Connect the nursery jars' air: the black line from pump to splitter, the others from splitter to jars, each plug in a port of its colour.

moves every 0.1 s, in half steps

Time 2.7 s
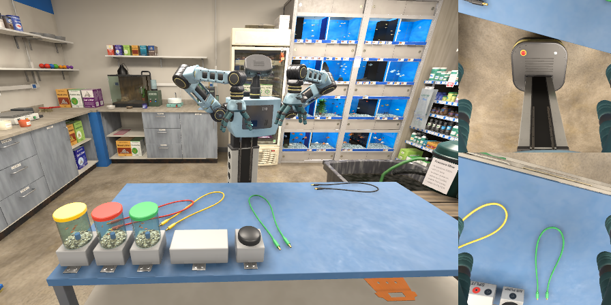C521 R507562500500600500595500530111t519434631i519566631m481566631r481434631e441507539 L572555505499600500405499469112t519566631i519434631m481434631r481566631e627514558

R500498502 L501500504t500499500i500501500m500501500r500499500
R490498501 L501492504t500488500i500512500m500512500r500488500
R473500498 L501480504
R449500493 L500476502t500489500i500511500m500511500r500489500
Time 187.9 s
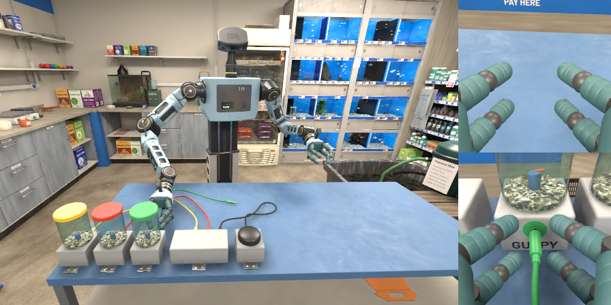C521 R438624403506532405400500494024t519480631i519520631m481517631r481483631e399567511 L609593483512533406401500488035t519526631i519474631m481474631r481526631e583582608

Rm500474489r500525489
Rm500475487r500524487
Rm500476486r500524486
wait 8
R500496498
R501496492
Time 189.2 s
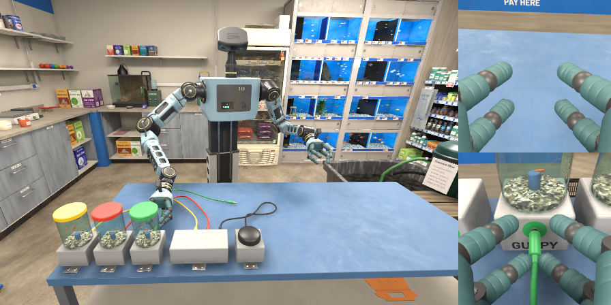C521 R438624403506532405400500494024t519480631i519520631m481510629r481491628e399567511 L609593483512533406401500488035t519526631i519474631m481474631r481526631e583582608

R502496484
R502498473
R503498465
R502500459
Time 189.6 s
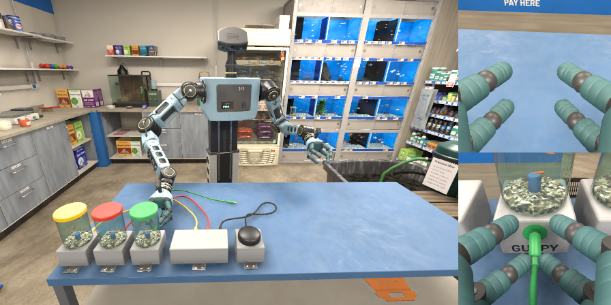C521 R438623402506533406400500494024t519480631i519520631m481510629r481491628e400568509 L609593484511532406401500488035t519526631i519474631m481474631r481526631e583582608

R502500459
R500498460
R500498460496502501500
hold
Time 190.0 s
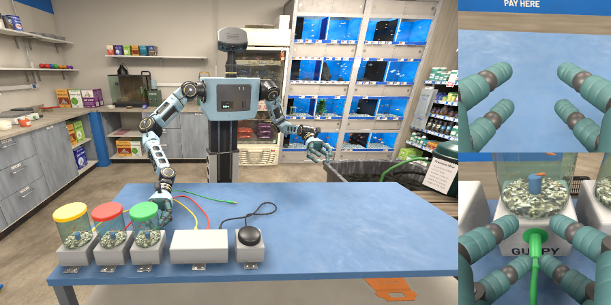C521 R439624401506534406400500494024t519480631i519520631m481510627r481491627e402568508 L609592485511532406401500488035t519526631i519474631m481474631r481526631e583582608

R499498476
R498498488
R498496500
R499496508
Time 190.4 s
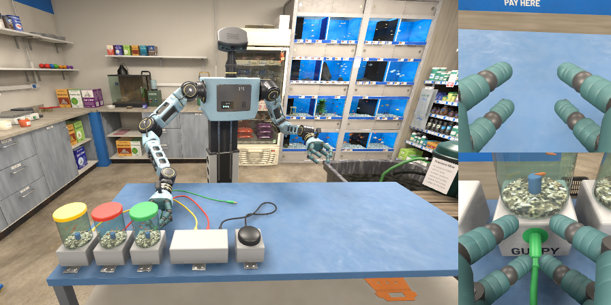C521 R439624401505534406400500495024t519480631i519520631m481510627r481491627e401568509 L609593484512532406401500488035t519526631i519474631m481474631r481526631e583582608

R500496512
R500496512
R500496512
hold
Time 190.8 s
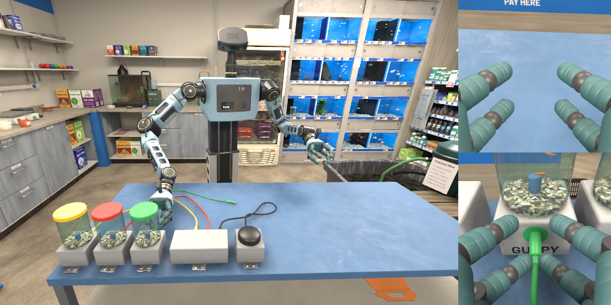C521 R439624402505532405400500495024t519480631i519520631m481510629r481491628e400568510 L609593482512533406401500488035t519526631i519474631m481474631r481526631e583582608

hold
hold
Rt500496500i500504500m500496498r500503498
R500496512t500494500i500506500m500521503r500478503
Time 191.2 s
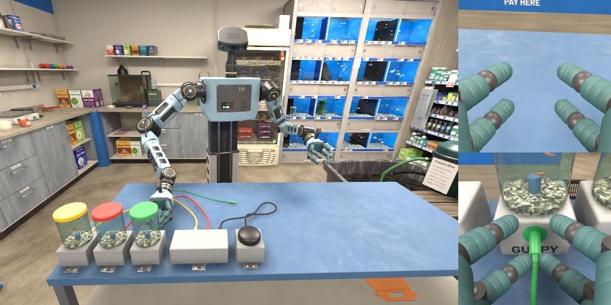C521 R439624402505532405400500495024t519480631i519520631m481510629r481491628e399568510 L609593483512533406401500488035t519526631i519474631m481474631r481526631e582582608

R501490518m500524502r500475503
R500480526
R503468536m500506500r500494500
R509460549500496500500m500498500r500503500
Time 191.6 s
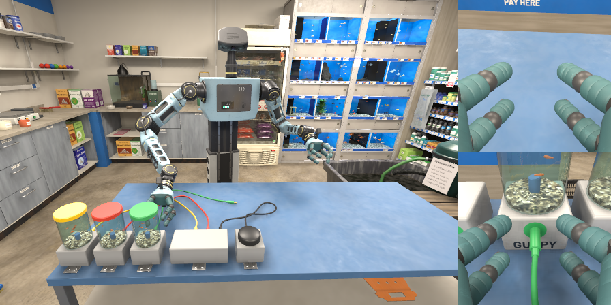C521 R438621406505532405400500495035t519474631i519526631m481531631r481469631e397566512 L609593483511533406401500488035t519526631i519474631m481474631r481526631e583582608

R515452564500482500500m500495500e448434516
R523448576500464500500e440414517
R529454577500450500500e443406514
R534460572500440498500e453408511
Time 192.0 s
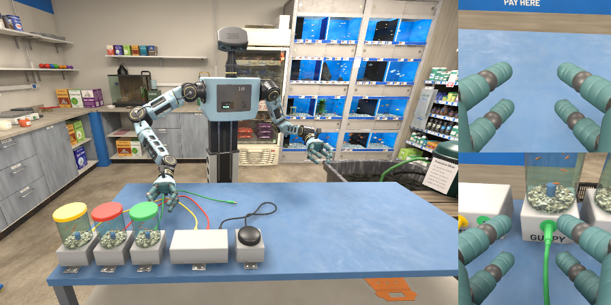C521 R441615415515532406401500484035t519474631i519526631m481527631r481473631e388554514 L609593483511533406401500488035t519526631i519474631m481474631r481526631e583582608

R538470567500434500500
R542476565500432500500
R543482563502432502500
R546484564502432502500
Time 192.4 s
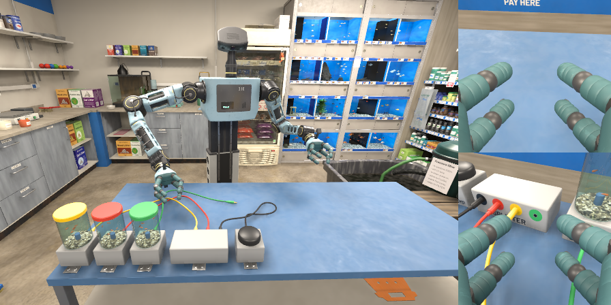C521 R449609426549531418414500448036t519474631i519526631m481527631r481474631e383542515 L609593483512533406401500488035t519526631i519474631m481474631r481526631e583582608

R548486564502432502500
R550488566502432502500
R554492569502432502500
R561494572502432502500
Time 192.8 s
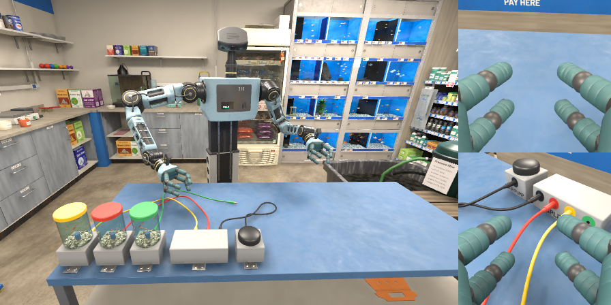C521 R456607435572531438435500424036t519474631i519526631m481526631r481474631e383537513 L609593483512533406401500488035t519526631i519474631m481474631r481526631e583582608

R568496577502434502500
R574498578502438502500
R573500574502446502500
R568502567500458502500
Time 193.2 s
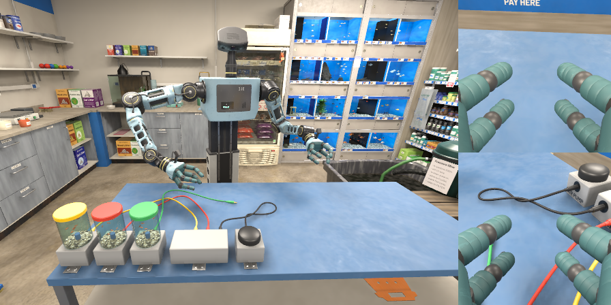C521 R467606447589531466464500407036t519474631i519526631m481526631r481474631e384539512 L609593483512533406401500488035t519526631i519474631m481474631r481526631e583582608

R556502555500468502500
R542500542500478502500
R526498527
R514498514500494500500
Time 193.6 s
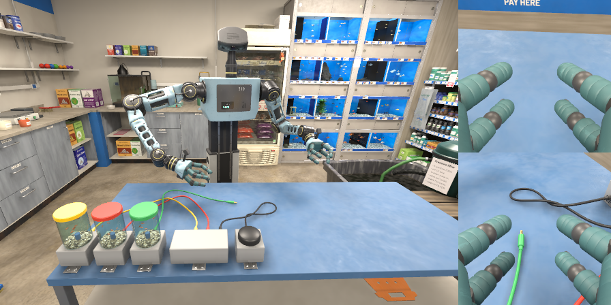C521 R476606456593533482481500402036t519474631i519526631m481526631r481474631e385542511 L609593483512533406401500488035t519526631i519474631m481474631r481526631e583582608

hold
hold
hold
B500501500
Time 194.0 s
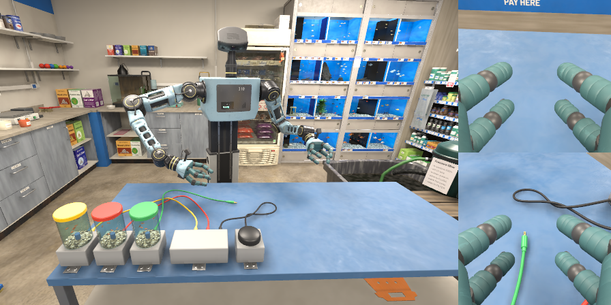C521 R477606456593532483482500402036t519474631i519526631m481526631r481474631e385542511 L609593483512533406401500488035t519526631i519474631m481474631r481526631e583582608

B503509500
B507523500
B511538500
B513546500
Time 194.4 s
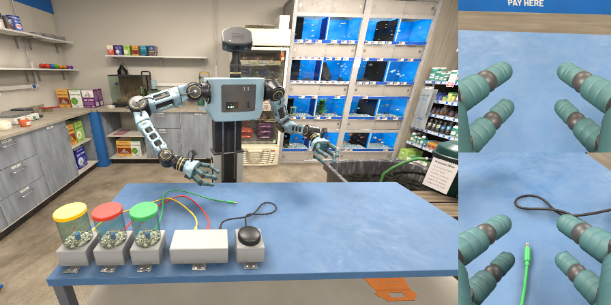C521 R484606457593532483482500402036t519474631i519526631m481526631r481474631e394542512 L616592483512533406401500488035t519526631i519474631m481474631r481526631e592582608

B513546500
B511537500
B506521500
hold
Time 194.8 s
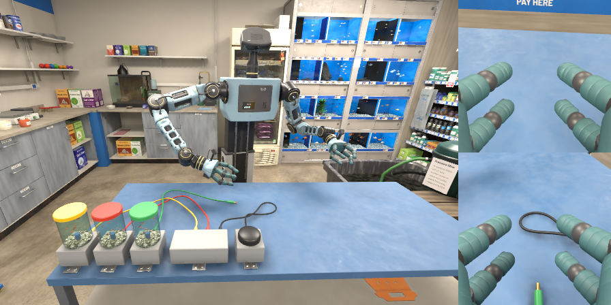C521 R504606458593533483482500402036t519474631i519526631m481526631r481474631e410542512 L636594484511533406401499488035t519526631i519474631m481474631r481526631e608582609

hold
hold
hold
hold
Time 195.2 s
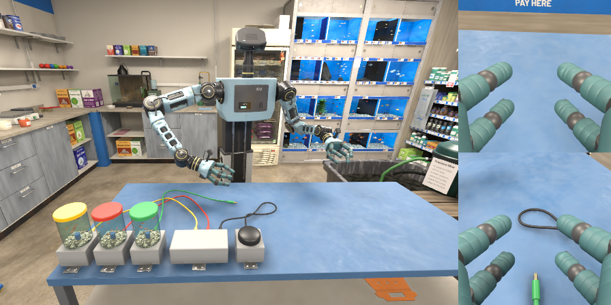C521 R501606457593532483482500402036t519474631i519526631m481526631r481474631e409542512 L633593484512533406401500488035t519526631i519474631m481474631r481526631e607582609

hold
hold
hold
hold
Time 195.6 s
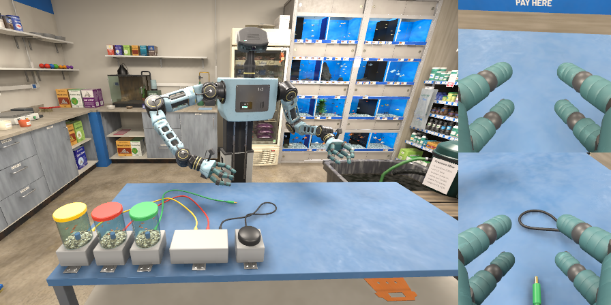C521 R502606458593532483482500402036t519474631i519526631m481526631r481474631e410542512 L633593484512533406401500488035t519526631i519474631m481474631r481526631e607582609

hold
hold
hold
R500512502t500506500i500494500m500489500r500511500
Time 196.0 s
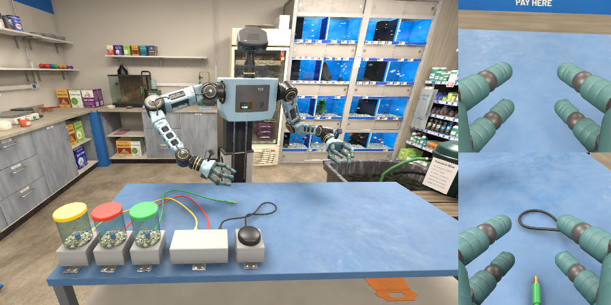C521 R502606457593532483482500402036t519474631i519526631m481526631r481474631e410542512 L634593484512533406401500488035t519526631i519474631m481474631r481526631e607582609

R500528502
R500546502t500506500m500495500r500506500
R502560502500498500500t500506500i500494500m500496500r500504500
R502572500t500502499i500498499m500498499r500503499
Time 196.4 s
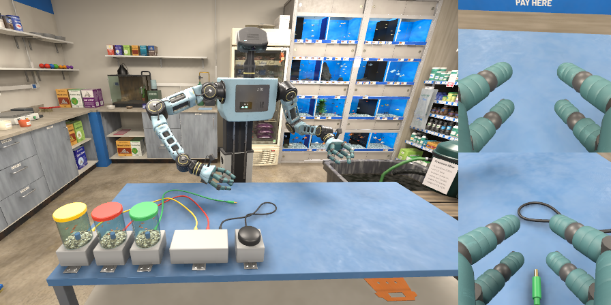C521 R502614457593532483482500402021t519482631i519519631m481518631r481483631e411547512 L633593484512533406401500488035t519526631i519474631m481474631r481526631e607582609

R502580500t500513495i500481493m500480492r500520492
R502578502500498502500t500502499i500497499m500498499r500503499
R500572502t500513495i500481492m500482492r500518491
R500560502t500496502i500506503m500508503r500492503
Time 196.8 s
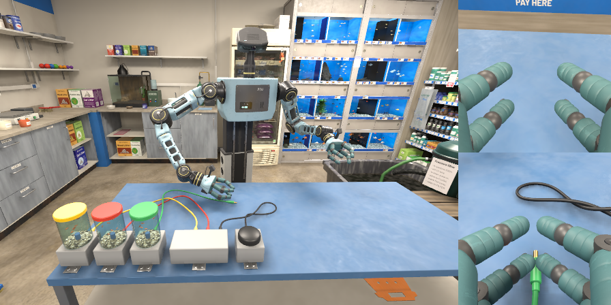C521 R502626457593532485484500401000t519491628i519507627m481507627r481494627e416556511 L634593484511533406401500488035t519526631i519474631m481474631r481526631e607582609

R500548502t500496502m500507503r500492503
R500534502
R500522502
hold
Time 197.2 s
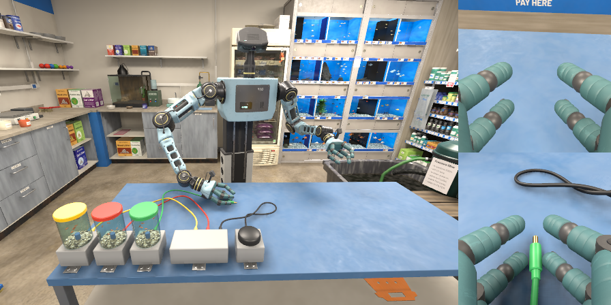C521 R502631457593533485484500401014t519485631i519515631m481515631r481486631e419561511 L634593484512533406401500488035t519526631i519474631m481474631r481526631e607582609

R500506502
hold
hold
Rr500499500
hold
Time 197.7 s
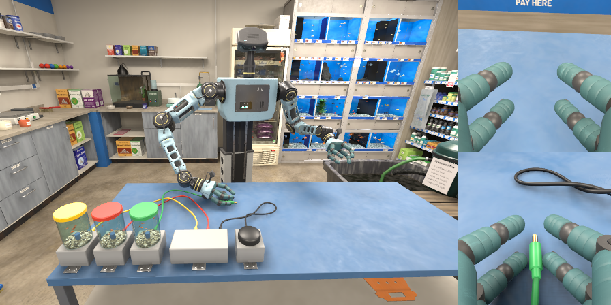C521 R502632457593533485484500401014t519485631i519515631m481515631r481485631e419561511 L634593484512533406401500488035t519526631i519474631m481474631r481526631e607582609

Rm500491499r500508499
Rm500481491r500519491
hold
Rm499485492r499515492
Rm499485492r499515492
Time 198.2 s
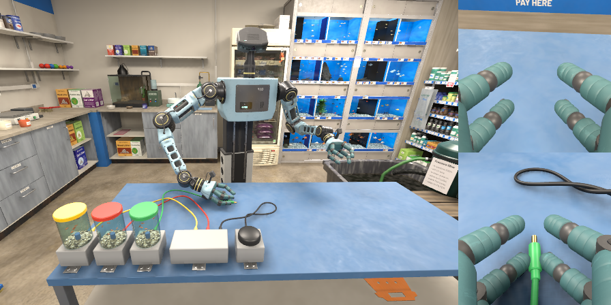C521 R502632457593533485484500401014t519485631i519515631m481512630r481489630e419561511 L634593484512533406401500488035t519526631i519474631m481474631r481526631e607582609

Rm499485493r499515493
Rm498485493r499515493
Rm498485493r499515493
Rm498485493r499515493
Rm498485493r499515493
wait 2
R498490502
R498476500
R496454499
R491434495500502500500
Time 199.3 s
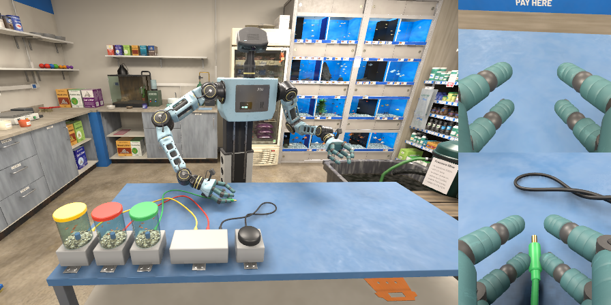C521 R502628457593533484483500401014t519485631i519515631m481512630r481489629e418559511 L634593484511533406401500488035t519526631i519474631m481474631r481526631e607582609

R478416487500516500500
R464406477500532498500
R453412466498548498500
R446428461498556498500
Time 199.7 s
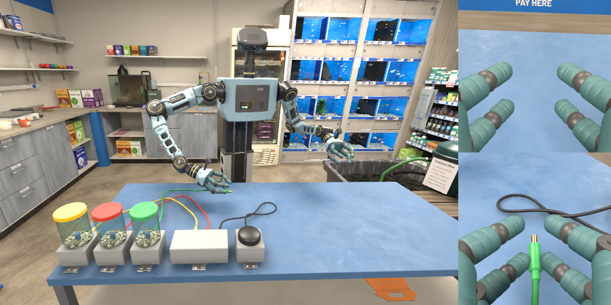C521 R497615453590533472470500405014t519485631i519515631m481512630r481489629e411548514 L634593484511533406401500488035t519526631i519474631m481474631r481526631e607582609

R441450458500562500500
R441468454500564500500
R441482452500564500500
R440494448500564500500e492538558
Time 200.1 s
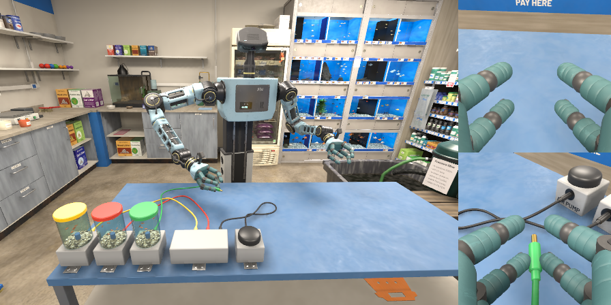C521 R487608444574532440437500422015t519485631i519516631m481512630r481489629e407540518 L634593484511533406401500488035t519526631i519474631m481474631r481526631e607582609

R438502448500564502500e501584591
R436506449500562500500e508588584
R436512447502562500500e512562541
R435520443500564500500
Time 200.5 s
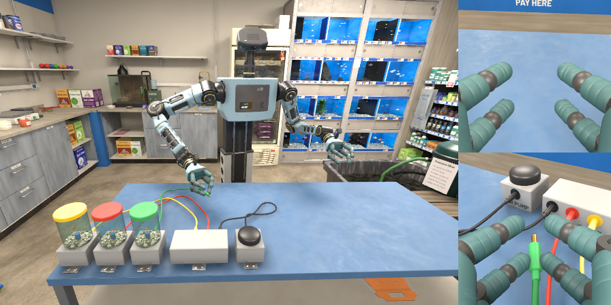C521 R478608434551531420415501447015t519485631i519516631m481512630r481489629e407551528 L633593484512533406401500488035t519526631i519474631m481474631r481526631e607582609

R434532433502566502500
R435540426502568502500
R441546424502564502500
R449550422502558502500
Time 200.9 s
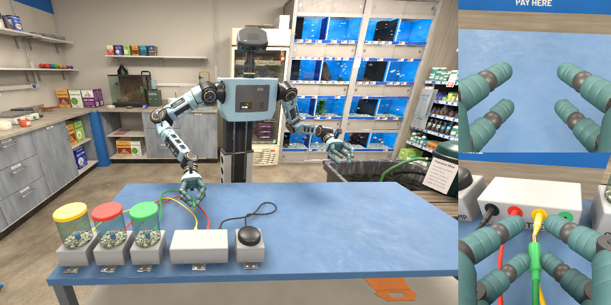C521 R467614422520532407402501479015t519485631i519516631m481512630r481489629e412559525 L634593484512533406401500488035t519526631i519474631m481474631r481526631e607583609

R464550428502542502500
R475546437502526502500
R487538451
R493530465
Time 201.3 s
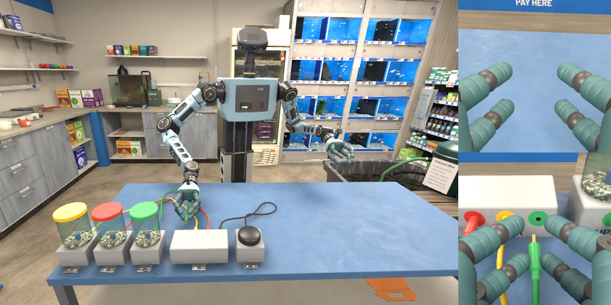C521 R463621412507533406400500493015t519485631i519516631m481512630r481489629e420569521 L634593484512533406401500488035t519526631i519474631m481474631r481526631e607583609

R497518480500504500500
hold
R500504498
hold
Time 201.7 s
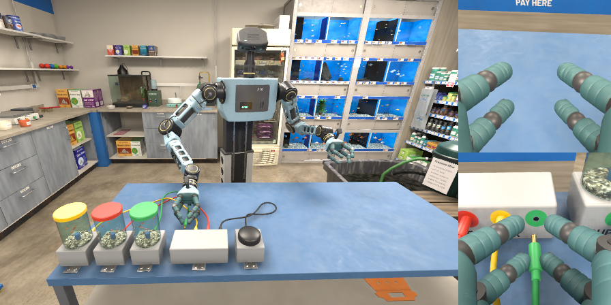C521 R463623410505533406400500494015t519485631i519516631m481512630r481489629e423572520 L634593484512533406401500488035t519526631i519474631m481474631r481526631e607582609

hold
hold
hold
Rm500495500r500506499
Rm500481489r500519489
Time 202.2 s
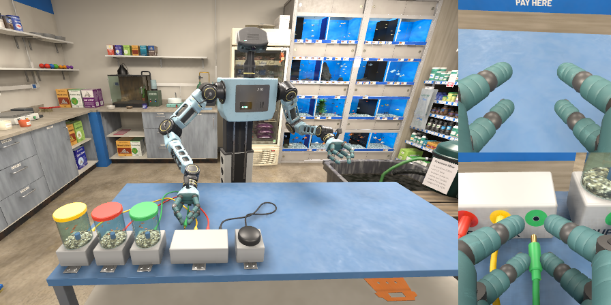C521 R463623410505533406400500494015t519485631i519516631m481512630r481489630e423572520 L634593484512533406401500488035t519526631i519474631m481474631r481526631e607582609

hold
Rm500480488
hold
Rr500518490
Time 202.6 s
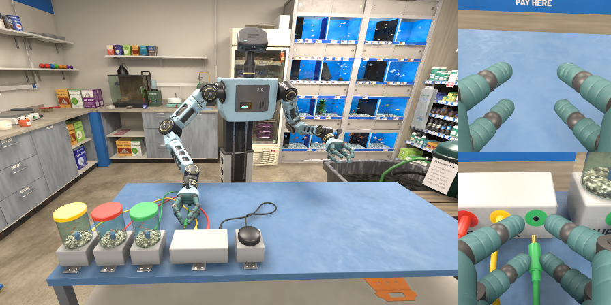C521 R463623410505533406400500494015t519485631i519516631m481511629r481490629e423572520 L634593484512533406401500488035t519526631i519474631m481474631r481526631e607582609

hold
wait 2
R499498494500502500500
R500498486500504500500
R499498478500506500500
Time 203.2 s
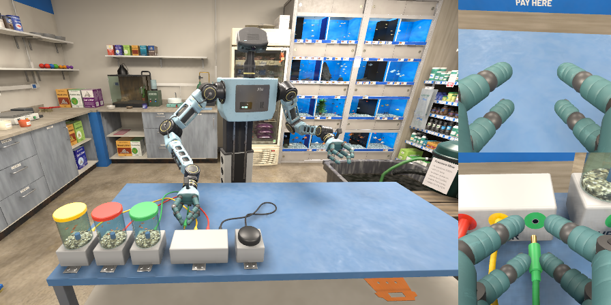C521 R463623408504533406400500496015t519485631i519516631m481511629r481489629e424572520 L634593484512533406401500488035t519526631i519474631m481474631r481526631e607582609

R499500476500506500500
R501498476
R499500480
R500498484500502500500
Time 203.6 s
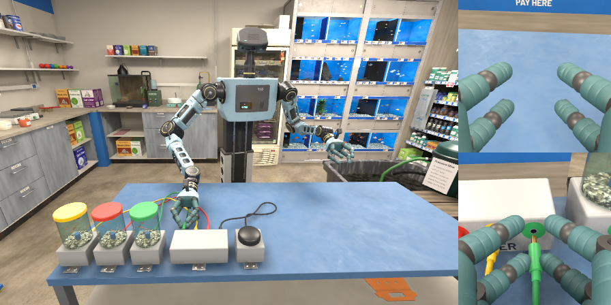C521 R462623404502533406400500498015t519485631i519516631m481511629r481489629e426573517 L634593484512533406401500488035t519526631i519474631m481474631r481526631e607582609

R500498486
R500498488
R501498490502500500500
R501498490504500501500
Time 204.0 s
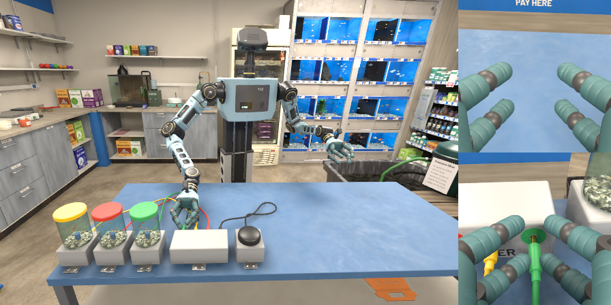C521 R463623402502533406400500498015t519485631i519516631m481511629r481489629e428574516 L634593484512533406401500488035t519526631i519474631m481474631r481526631e607582609

R500496488506500501500
R500496486
R501498482
R501498482
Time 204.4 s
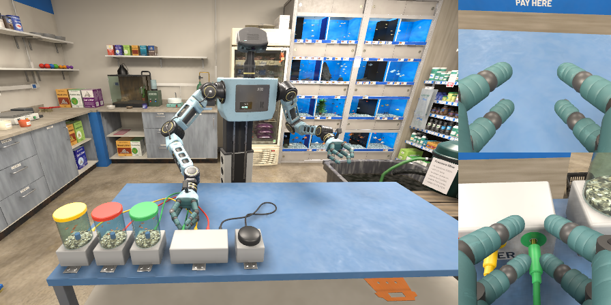C521 R463623401502536407400500498015t519485631i519516631m481511629r481490628e428573514 L634593484511532406401500488035t519526631i519474631m481474631r481526631e607583609

R501498482
hold
R500500488
hold
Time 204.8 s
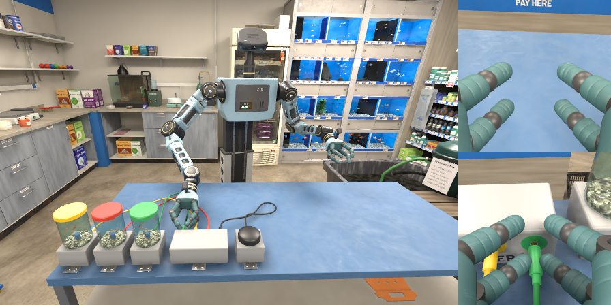C521 R463623400502536407400500498015t519485631i519516631m481511628r481490628e428573513 L634593485511532406401500488035t519526631i519474631m481474631r481526631e607582609

hold
hold
R500498498m500485493r500514494
R499498504500500500500m500495498r500505498
R499498506t500499500i500501500m500501500r500499500
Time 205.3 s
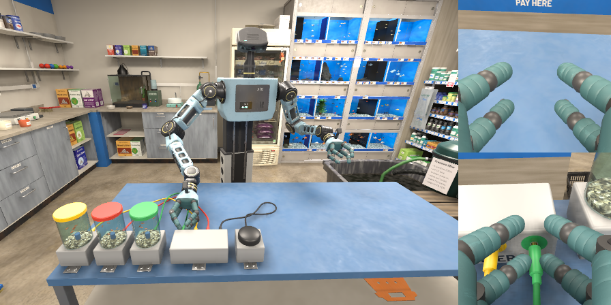C521 R463623400502536407400500498015t519485631i519516631m481512628r481490628e428573513 L634593484512533406401500488035t519526631i519474631m481474631r481526631e607582609

Rt500496500i500504500m500503500r500497500
R499498508498498500500
R500500512496496501500
R499500520494494501500i500501500
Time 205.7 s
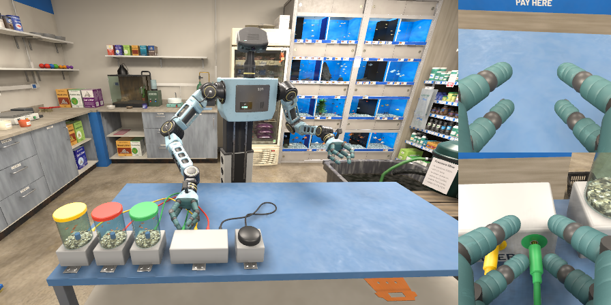C521 R463623401502536407400500497022t519481631i519519631m481515629r481487628e427572513 L634593484512533406401500488035t519526631i519474631m481474631r481526631e607582609

R497502523494494499500i500501500r500499500
R497502523494494499500m500501501r500498501
R499502520m500502501r500497501
Rm500503502r500495502
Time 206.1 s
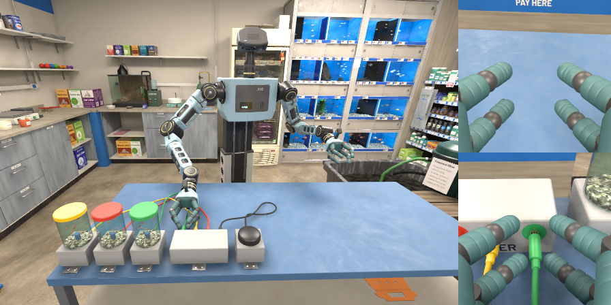C521 R462624404505533406400500494023t519481631i519520631m481516629r481486629e426573517 L634593484511533406401500488035t519526631i519474631m481474631r481526631e607582609

Rm500503502
R499500504m500503501r500496502
hold
Rm500502500
hold
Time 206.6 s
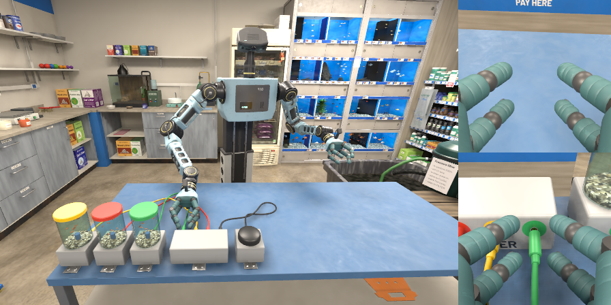C521 R462624405506533406400500494023t519481631i519520631m481519631r481481631e426573517 L634593484512533406401500488035t519526631i519474631m481474631r481526631e607582609

Rm500492500r500508500
Rm500475489r500526489
Rm500475488
Rm500476487r500524487
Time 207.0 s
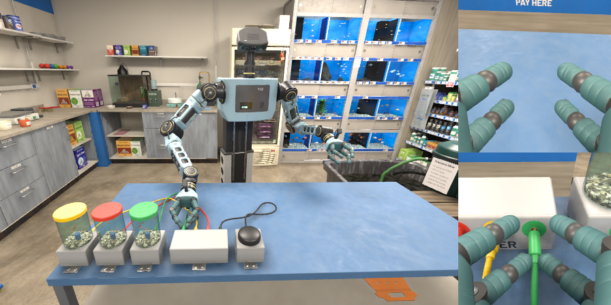C521 R462624405506533406400500494023t519481631i519520631m481510628r481491629e426573517 L634593484512533406401500488035t519526631i519474631m481474631r481526631e607582609

Rm500476486r500524486
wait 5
R502496498
R503496492
R503496481
R502498471
